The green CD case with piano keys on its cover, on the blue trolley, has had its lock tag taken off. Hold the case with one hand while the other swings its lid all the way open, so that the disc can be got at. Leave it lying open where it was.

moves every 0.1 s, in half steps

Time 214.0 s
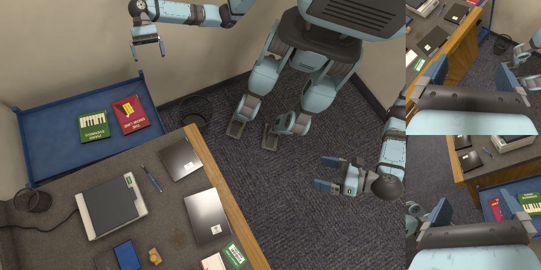C569 R464697405525544414404499472094e543706475 L611691296423553535554526580094e707697353

hold
hold
R496500494500500502500
R491500487500502504500
R486500477500502506500
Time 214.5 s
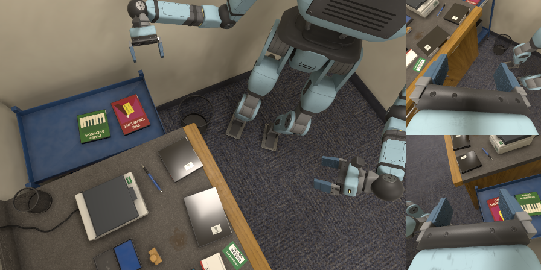C569 R463697402523544414404497472094e542706474 L611691296423553535554526580094e707697353

R481502467501504508500e483496493
R475502458501506510500e479494494
R472502452501506512500e475494486
R468500444501506516500e473494482
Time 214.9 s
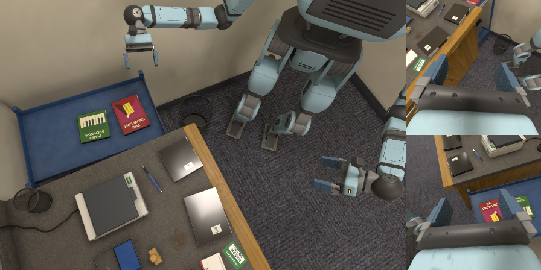C569 R457698393516547413404489476094e538705472 L611691296423553535554526580094e707697353

R461498437502508520500e468492480
R457496431502508524500e464490479
R454494425502508526500e460488477
R452492420500510530500e458486475
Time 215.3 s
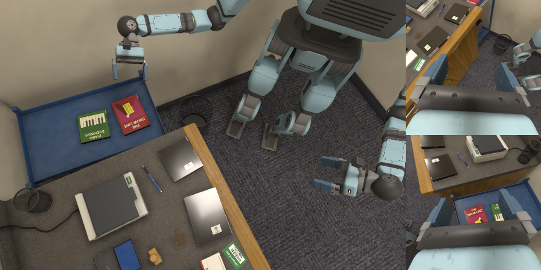C569 R447697376502550413406471481094e529702467 L611691296423553535554526580094e707697353

R449486416501510536500e456482473
R447482416503510540500e454478472
R445476414503510544500e449474470
R443468412502508550500e448472470
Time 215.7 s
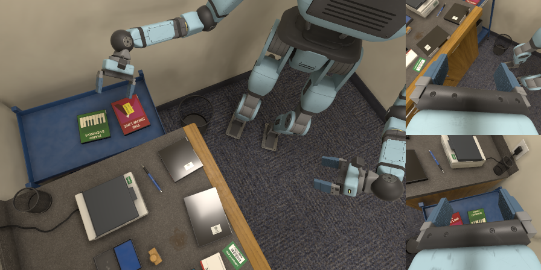C569 R435692357481548415419443486094e519698461 L611691296423553535554526580094e707697353

R443462414500508556500e446468470
R445454418501508560500e446464472
R450444420501506564500e446460472
R454434423499502570500e444454474
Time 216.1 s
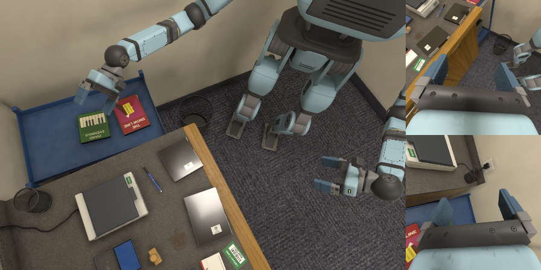C569 R424681338457534416453413489094e506689454 L611691296423553535554526580094e707697353

R458428427500500576500e444450476
R467422432500498578500e444446478
R475418440500494582500e444444482
R486418447501490584500e447440486
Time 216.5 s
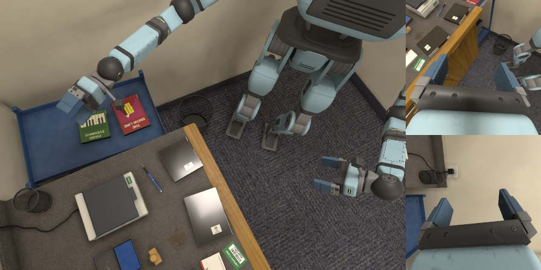C569 R417664324448504415512401488094e494678449 L611691296423553535554526580094e707697353

R498422454501484586500
R507428463503480588500
R516438475503476590500
R523452488505472590500e458430501
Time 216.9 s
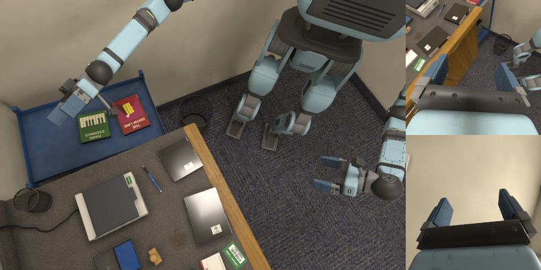C569 R419649317470476408573432494094e483662447 L611691295423553535554526580094e707697353

R524472504511468585500
R525492518515464583500
R523514538518458581500
R520540555526454574500e467424517
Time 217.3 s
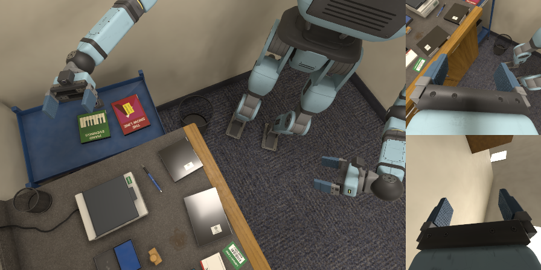C569 R425650322513482403598488515094e475648449 L611691296423553535554526580094e707697353

R517566565535452563500e473430512
R517592565542452551500e484448501
R524614550549456538500e491466483
R528624530554464530500e496482468
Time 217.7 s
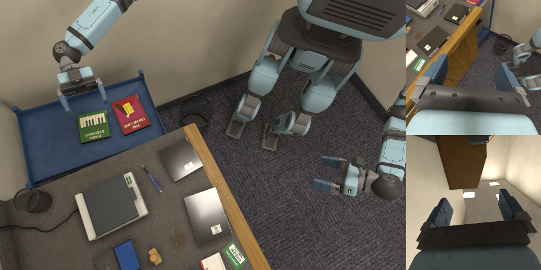C569 R429671335545523414587511548094e471636449 L611691296423553535554526580094e708697353

R533628513558468524500e500486450
R533620507558472522500e501488440
R523604508558478524500e503488440
R511590513556480528500e505486439
